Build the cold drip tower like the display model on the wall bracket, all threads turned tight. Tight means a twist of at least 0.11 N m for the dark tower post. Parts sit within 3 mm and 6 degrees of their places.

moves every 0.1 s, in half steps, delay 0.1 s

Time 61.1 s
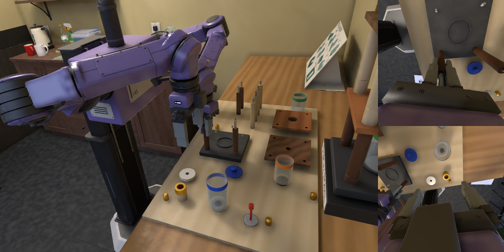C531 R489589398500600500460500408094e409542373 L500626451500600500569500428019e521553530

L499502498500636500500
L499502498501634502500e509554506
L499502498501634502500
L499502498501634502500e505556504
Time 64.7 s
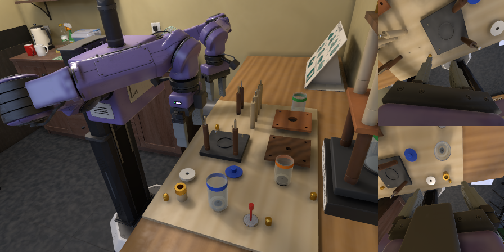C531 R489589397500600500460500408094e409543373 L514601474500600499420499440042e525554555

L547514577502376499500e482478580
L548514576502376499500e478478578
L547512574501374502500e476484574
L547514574501374502500e474488571
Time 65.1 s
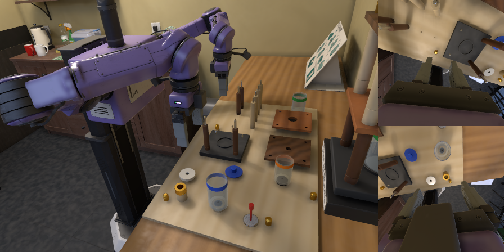C531 R489589397500600500460500408094e409542373 L523604488500600500486500401042e522549571

L547514577501374502500e472492568
L548514576502374499500e471494563
L548512576502374499500e471498559
L547514574502376499500e472502556
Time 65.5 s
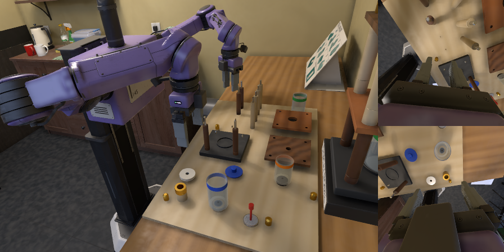C531 R489589398500600500460500408094e409542373 L531606502500600499561500421042e517548583

L547514574503376501500e471502552
L546514573501380502500e472506546
L539510561500400500500e476506537
L528506544502426499500e482506528
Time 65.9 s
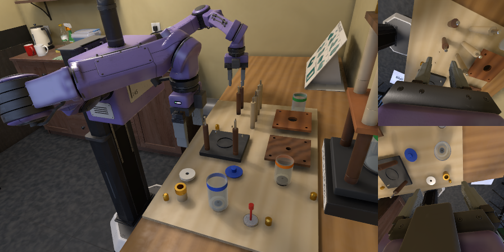C531 R489589397500600500460500408094e409542373 L540609515499600499599501485042e511548593

L515504524502458499500
L506502510
hold
hold
